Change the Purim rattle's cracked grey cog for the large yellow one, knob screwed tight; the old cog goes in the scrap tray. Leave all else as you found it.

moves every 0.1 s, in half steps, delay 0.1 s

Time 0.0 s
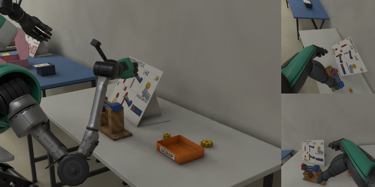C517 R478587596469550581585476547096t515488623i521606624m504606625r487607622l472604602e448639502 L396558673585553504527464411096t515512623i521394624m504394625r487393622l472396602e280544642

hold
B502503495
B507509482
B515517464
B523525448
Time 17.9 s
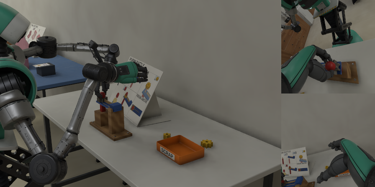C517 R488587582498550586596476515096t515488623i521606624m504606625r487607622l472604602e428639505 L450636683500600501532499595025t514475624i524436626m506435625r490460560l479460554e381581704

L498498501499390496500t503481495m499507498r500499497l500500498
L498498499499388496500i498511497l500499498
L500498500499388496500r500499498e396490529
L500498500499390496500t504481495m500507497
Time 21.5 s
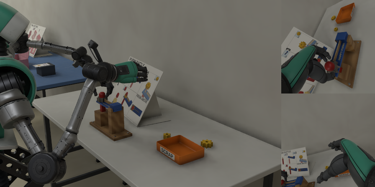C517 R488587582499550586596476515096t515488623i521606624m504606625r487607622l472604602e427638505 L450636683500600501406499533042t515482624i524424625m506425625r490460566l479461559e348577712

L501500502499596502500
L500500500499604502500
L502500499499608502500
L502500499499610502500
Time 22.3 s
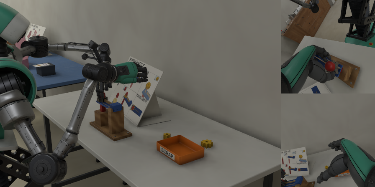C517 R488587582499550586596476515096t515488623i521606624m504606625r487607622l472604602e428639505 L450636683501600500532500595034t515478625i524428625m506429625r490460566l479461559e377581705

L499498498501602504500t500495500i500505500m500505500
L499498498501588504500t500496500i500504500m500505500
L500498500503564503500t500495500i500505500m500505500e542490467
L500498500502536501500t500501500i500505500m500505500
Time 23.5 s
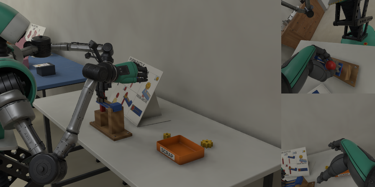C517 R488587582498550586596476515096t515488623i521606624m504606625r487607622l472604602e428639505 L451635683500600501496499600024t513474624i524434625m506435625r490460561l479460555e372581708

L498500499499388498500t504481495r500499497l500500498
L498500499499390496500e402486521
L498498499499394496500
L497498497499398496500t505481495r500499498l500499498
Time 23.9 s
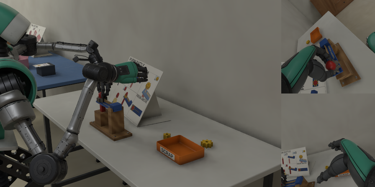C517 R488586582499550586596476515096t515488623i521606624m504606625r487607622l472604602e428638505 L450635683500600501423499564024t514473624i524434625m506435625r490459558l479460553e354579712

L499498496499404498500
L499498496499408498500
L498498494499410498500t505482495i498509497r499499499l500499499
L498498494501408498500
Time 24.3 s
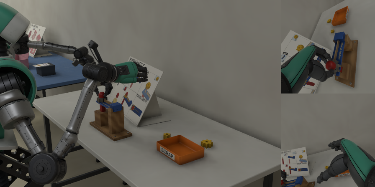C517 R488587582498550586596476515096t515488623i521606624m504606625r487607622l472604602e428639505 L450636684499600500401499513024t514473624i524433625m506435625r490458557l478459551e347577713

L500498494501406498500
L501498496501400498500
L501496496499392498500
L501496498500388500500e592478481
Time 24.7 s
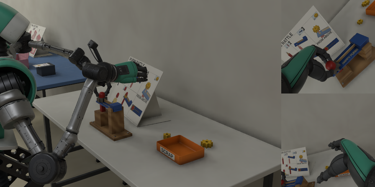C517 R488587582499550586596476515096t515488623i521606624m504606625r487607622l472604602e428639505 L450636683500600499415500447024t514473624i524433625m506435625r490458556l478458551e354575712

L503496497502388499500
L503496497502388499500e608472462
L503496497502390499500
L504496499502398501500e589490457
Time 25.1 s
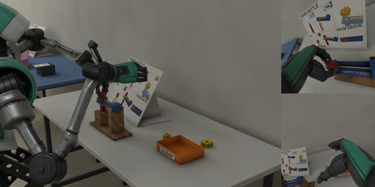C517 R488587582499550586596476515096t515488623i521606624m504606625r487607622l472604602e428639505 L450636683501600499476499403024t515473624i524433625m506435625r490458556l478458551e374571706

L502496499502410501500t503488497i499506498m500505498e574494459
L502496499502434499500t500497500i500502500m500501500e552488466
L500496500502456499500t500501500i500499500m500499500e531484476
Lt500502500i500499500m500499500
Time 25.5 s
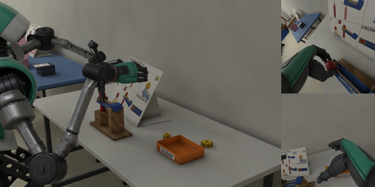C517 R488587582499550586596476515096t515488623i521606624m504606625r487607622l472604602e428639505 L450635683501600500526500403027t514475624i524432625m506433625r490458556l478458551e384569699

L500498500501492502500t501502500i500498500m500498500
Lt501502500i500498500m500498500
L500500500500500500500t500506500i500493500m500493500r500501502l500501501
Lt500506500i500494500m500493500r501503503l501502505
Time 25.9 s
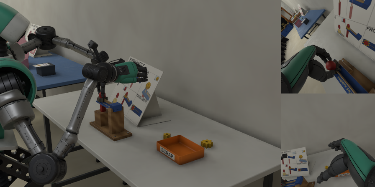C517 R488587582499550586596476515096t515488623i521606624m504606625r487607622l472604602e428639505 L450635683500600500527500404033t515477624i524429625m506431625r490458556l478459551e385569698

Li500496500r500501506l500501504
Lr500501504l501502504
L500500500500510500500r500500503l500501504
L498500501500524500500r500500502l501501504
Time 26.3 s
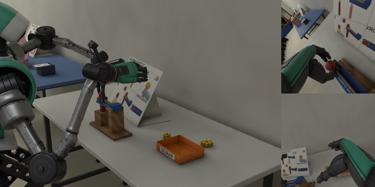C517 R488587582499550586596476515096t515488623i521606624m504606625r487607622l472604602e428639505 L450635683500600500525500403042t515482624i524425625m506425625r490460562l478461556e385569699

L498500501500548500500r500500502l500499503
L498500501500570500500r500500502l501500502
L498500501501590502500r500500502e432494537
L498500499501602502500r500500502
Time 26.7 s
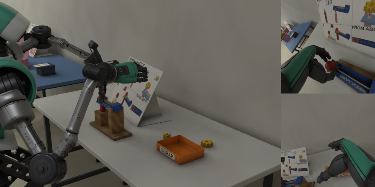C517 R488587582498550586596476515096t515488623i521606624m504606625r487607622l472604602e428639505 L450636683500600500481500402042t515482624i524425625m506425625r490460564l479461560e376568704

L498498499500610500500e403508537
L498500499498612501500
L498500501498612501500
L500498500500610500500e411526518
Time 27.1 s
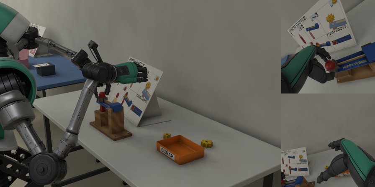C517 R488587582498550586596476515096t515488623i521606624m504606625r487607622l472604602e428639505 L450636683499600500418499443042t515482624i524425625m506425625r490460566l479461560e357572711

L500500500500604500500
L500498500498598499500
L501500502498594499500
L501500504498590501500
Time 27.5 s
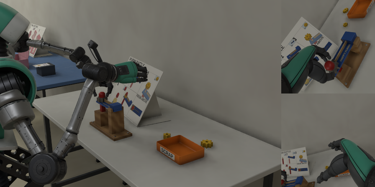C517 R488587582499550586596476515096t515488623i521606624m504606625r487607622l472604602e428639505 L450636683500600501401500517042t515482624i524425625m506425625r490460566l479461560e347575712

L501500504498588501500
L502500499498592501500
L502500499498600501500
L502500499499606502500
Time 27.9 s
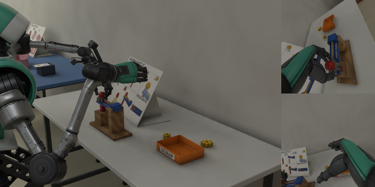C517 R488587582499550586596476515096t515488623i521606624m504606625r487607622l472604602e428639505 L450636683500600501426499567042t515482624i524425625m506425625r490460566l479461560e352578712

L500500500499610502500
L499500498499612502500
L501498498499612502500t500499500i500501500m500501500e601502468
L501498498499612504500t500495500i500505500m500505500
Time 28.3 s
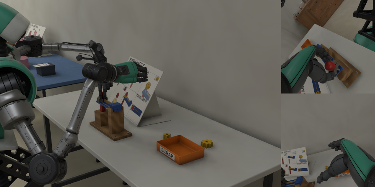C517 R488587582499550586596476515096t515488623i521606624m504606625r487607622l472604602e428639505 L450636683501600500493500600042t515482624i524425625m506425625r490460566l479461560e370581709

L502496499501610504500
L500498500501606504500t500495500i500505500m500505500e590502451
L500498500501598504500t500496500i500505500m500505500
L500498500503578503500t500496500i500505500m500505500
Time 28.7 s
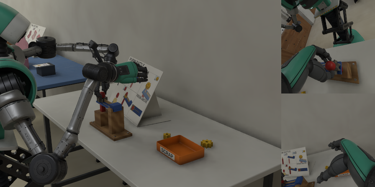C517 R488587582499550586596476515096t515488623i521606624m504606625r487607622l472604602e428639505 L450635683501600499561500579030t515477624i524431625m506431625r490460566l479461560e387581700

L499498498503554503500t500496500i500505500m500505500
L498498499502520501500t501500500i500505500m500505500e514494490
L498500501500490500500t500494499i499502499m500502499
L498500501500456500500t500486497i499505499m500504498r500499498l500500498
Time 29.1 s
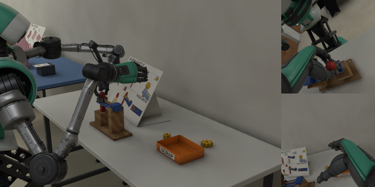C517 R488587582499550586596476515096t515488623i521606624m504606625r487607622l472604602e428639505 L450635683500600500575500566027t515477625i524435626m506435626r490460566l479461560e390580697

L500500500500428500500t501479494i499507497m500506496r500500497e461504530
L500500500500408500500i499508498m500508497l501500497
L498500501499396498500t503480494i499510497m500510496r500500497l501499497e416494548
L498500499499390498500t503481495m500510497r500500497
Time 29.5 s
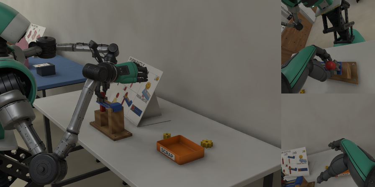C517 R488587582498550586596476515096t515488623i521606624m504606625r487607622l472604602e428639505 L450635683500600501527500596024t514474624i524435625m506434625r490460563l479461557e379581704

L498500501499388498500l500500498
L498500501499388498500r500500497l500500498
L498500501499388496500e395488527
L498500499499390496500t504480495i498509498r500499497l500499498
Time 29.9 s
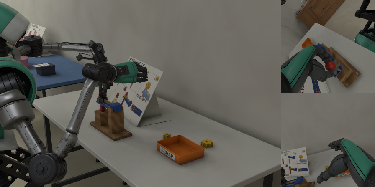C517 R488587582498550586596476515096t515488623i521606624m504606625r487607622l472604602e428639505 L450635683500600501444499583024t514474624i525435625m507435625r490460559l479460554e360580711

L498498499499394496500
L498498499499400498500
L498498499499406498500r500499498l500499498
L499500496499410498500
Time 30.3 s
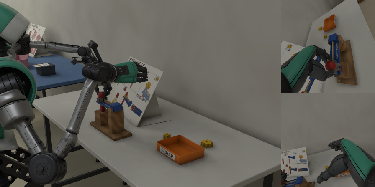C517 R488587582498550586596476515096t515488623i521606624m504606625r487607622l472604602e428639505 L450635684499600500407499537024t514473624i525435626m506434625r490459557l479460552e348578713

L499500496499410498500
L499498496499408498500t505481494i498510497r499498499l500499499
L499498498502402499500
L499498498502396499500
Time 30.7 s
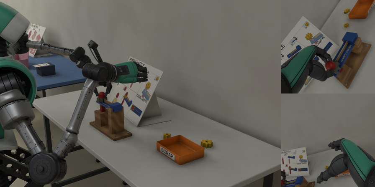C517 R488587582499550586596476515096t515488623i521606624m504606625r487607622l472604602e428639505 L450635684500600499403500475024t515473624i524434626m506434626r490457555l478458551e349576712

L501498496502390499500
L501498498502388499500e600476477
L501498498502388499500
L500498500502388499500e603476461
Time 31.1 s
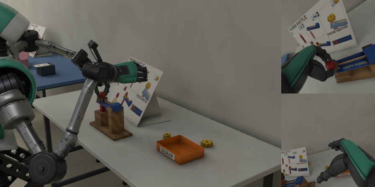C517 R488587582499550586596476515096t515488623i521606624m504606625r487607622l472604602e428639505 L450636683500600499447500415024t516474624i524434626m506435625r490457555l478458550e366573709

L500498500502392499500
L500498500502400499500t502482495e582494459
L502498499500418500500t501491498i499505499m500504499e566494462
L500498500501442502500t499500500i500499500m500499500e541484471
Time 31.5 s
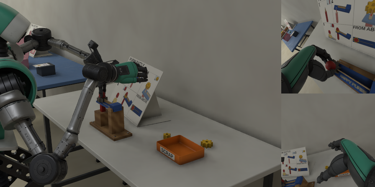C517 R488587582499550586596476515096t515488623i521606624m504606625r487607622l472604602e428639505 L450636683501600500512500401024t516474624i524434626m506435625r490457555l478458550e382571701

L500498500501474502500t500501500
L499498498501508502500t501501500i500498500m500498500
L500498500500540500500t501502500i500498500m500498500
L498498501500568500500t501503500i500497500m500497500e455486524
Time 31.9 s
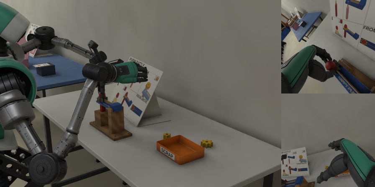C517 R488587582498550586596476515096t515488623i521606624m504606625r487607622l472604602e428639505 L450635683500600500506500400030t516476625i525431626m506432626r490457555l478458550e382569700

L498498501500590500500t500507500i500492500m500492500r500501502l500501501
L498498499501604502500t499506500i499494500r500502506l501502505
L498500499500608500500t499504500r500502505l500502504
L499500498500610500500r500502507l501502506
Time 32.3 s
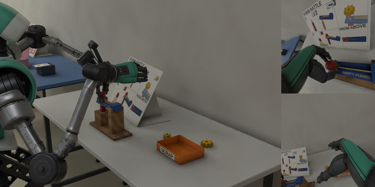C517 R488587582498550586596476515096t515488623i521606624m504606625r487607622l472604602e428639505 L450635683499600500447500415042t515482625i524425626m506424626r490459560l478460554e367569708

L500500500500612500500
L498500501500612500500r500501504l501500504
L498500501498606501500l501500502
L498498501498598501500r500500502e452512508
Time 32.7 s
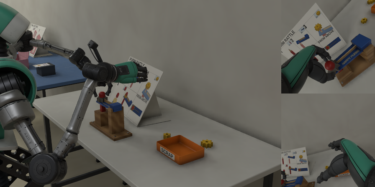C517 R488587582498550586596476515096t515488623i521606624m504606625r487607622l472604602e428639505 L450636683499600501403499475043t515482625i524425626m506424626r490460565l479461559e350575712

L501498502498594499500l500500501
L503498503498590499500
L503500503498588501500
L501500502498592501500
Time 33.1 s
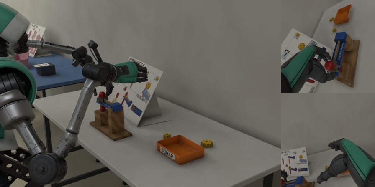C517 R488587582499550586596476515096t515488623i521606624m504606625r487607622l472604602e428639505 L450635683499600501410499544043t515482625i524425626m506424626r490460566l478461560e348577712

L500500500498600501500
L500500500498606501500
L502500499499610502500
L502500499499610502500e596508478
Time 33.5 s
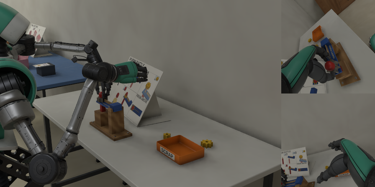C517 R488587582499550586596476515096t515488623i521606624m504606625r487607622l472604602e428639505 L450635683500600501454499589043t515482625i524425626m506424626r490460566l478461560e360580711

L501498498499612502500t500499500i500502500m500502500
L499498498501612502500t500494500i500507500m500506500
L499500498501612504500e603502453
L500498500501606504500t500495500i500507500m500506500
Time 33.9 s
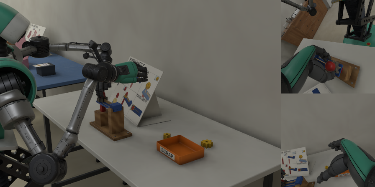C517 R488587582499550586596476515096t515488623i521606624m504606625r487607622l472604602e428639505 L450635683501600500529500596034t515478625i524430626m506429626r490460566l478461560e379581705

L500498500501598504500t500495500i500507500m500506500
L500498500503580503500t500495500i500507500m500506500e555494461
L500498500503558503500t500500499i500507499m500506499
L500498500502534501500t499498499i500504499m500502499
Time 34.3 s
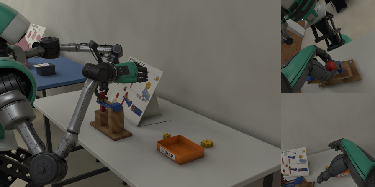C517 R488587582499550586596476515096t515488623i521606624m504606625r487607622l472604602e428639505 L450635683500600500575500566027t516477625i524435626m506434626r490460566l478461560e390580697

Lt500490498i499506498m500504498r500500499l500500499
Lt501481496i499508497m500506497r500500497l501500497
Lt501477494i498511497m499508497
Lt501479494r500500497
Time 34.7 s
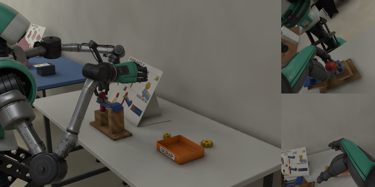C517 R488587582499550586596476515096t515488623i521606624m504606625r487607622l472604602e428639505 L450635683500600500579500561024t516475624i524436626m506435625r490460564l479461557e391581696

L500498500500498500500r500500497l501500497
L500498500500486500500i498512496m500509497
L500498500500468500500r500500497
L498500501500442500500r500500497l500500498e466500525
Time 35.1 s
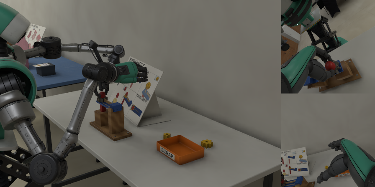C517 R488587582499550586596476515096t515488623i521606624m504606625r487607622l472604602e428639505 L450635683500600500573500568024t515475624i524436626m506435626r490460561l479461555e390581697

L498500501501420498500
L498500501501402498500
L498500501499394498500r500499498l500499498e414502548
L500500500499390496500
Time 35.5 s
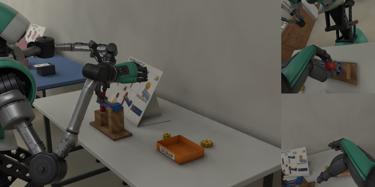C517 R488587582499550586596476515096t515488623i521606624m504606625r487607622l472604602e428639505 L450635683499600501519499598024t514475624i524437626m506435625r490460559l479461553e377581705

L500500500499388496500e395490539
L498500501499388496500
L498500501499388498500t503480495r500499499l500499499
L498500501499392498500
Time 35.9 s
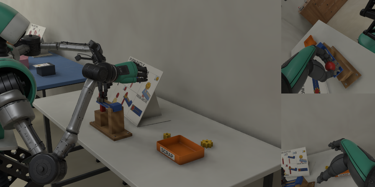C517 R488587582498550586596476515096t515488623i521606624m504606625r487607622l472604602e428639505 L450635683499600501446499584024t514475624i524437626m506435625r490459557l479460551e358580712

L498498501499396498500e431486508
L498498501501404496500t504480494r499498499l500499500
L498498499501408498500
L498498499501410498500
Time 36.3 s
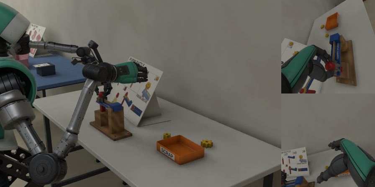C517 R488587582498550586596476515096t515488623i521606624m504606625r487607622l472604602e428639505 L450635683500600500405500531024t514475624i524436626m506435626r490457556l478458551e347577713

L499498498499410498500
L499498498499408498500
L499498498502400499500
L499498498502392499500
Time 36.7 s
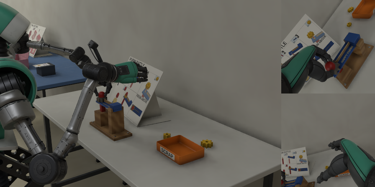C517 R488587582499550586596476515096t515488623i521606624m504606625r487607622l472604602e428639505 L450635683500600499405500468024t515474624i524436626m506435626r490457556l478458551e350576712

L499498498502388499500
L499498498502388499500t504481495
L499498498502388501500e608472464
L499498498502390501500
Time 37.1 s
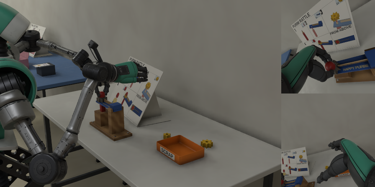C517 R488587582499550586596476515096t515488623i521606624m504606625r487607622l472604602e428639505 L450635684501600499454500411024t515474624i524436626m506435626r490457556l478458551e368573708

L499498498502396501500e593486456
L499498498500406500500t503485496i498510497m500507497
L498498499500428500500t501495499i499503499m500502499e553492468
L498498499501454502500t500501500i500499500m500499500e532482476
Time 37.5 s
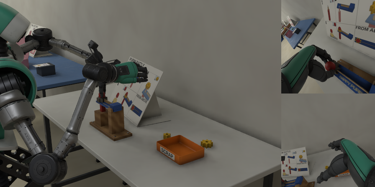C517 R488587582499550586596476515096t515488623i521606624m504606625r487607622l472604602e428639505 L450635683501600500516499401025t516475624i524436626m506435625r490457556l478458551e383571701

L498498499502490501500t500501500i500499500m500499500
L500498500501520502500t500501500i500498500m500498500
L500498500501554502500t500502500i500498500m500498500
L500498500500578500500t500506500i500494500m500493500r500501501l500501501e446492529
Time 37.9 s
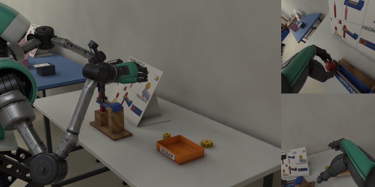C517 R488587582499550586596476515096t515488623i521606624m504606625r487607622l472604602e428639505 L450635683500600500507500400029t516477624i525433626m506432626r490457556l478458551e382569701

L498500499500596500500t500508500i499491500m500491500r500501502l500500503
L498498499500606500500t500504500i499493499m500493500r500502506l500501504
L498500499501610502500m500497500r500501504l501502506
L500498500500612500500r501503504
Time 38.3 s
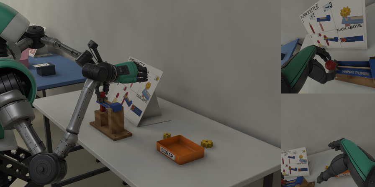C517 R488587582498550586596476515096t515488623i521606624m504606625r487607622l472604602e428639505 L450635683499600501434500425043t516483624i524425625m506424626r490459561l478460556e365570708

L500498500498612501500r501502503l501501502
L498500501498610501500r500501503l500500502e416524519
L498498501499604498500l500500502
L501498502499596498500
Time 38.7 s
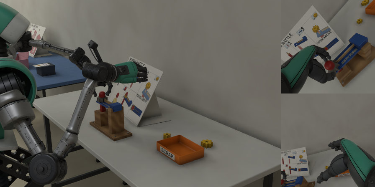C517 R488587582499550586596476515096t515488623i521606624m504606625r487607622l472604602e428639505 L450635683499600501402499481043t516482624i524425625m506424626r490461564l478460559e349575712

L501500502498592501500r500499501
L501500504498590501500r500499501
L503500503498590501500r500499501
L502500501498596501500
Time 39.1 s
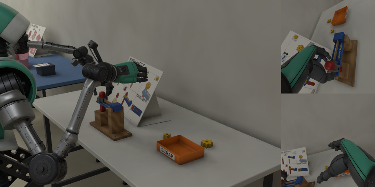C517 R488587582499550586596476515096t515488623i521606624m504606625r487607622l472604602e428639505 L450635683499600501413499550043t516482624i524425625m506424626r490460565l478461559e348578713

L500500500498602501500r500500501
L500500500498608501500
L500500500499610502500e587506483
L501498498499610502500
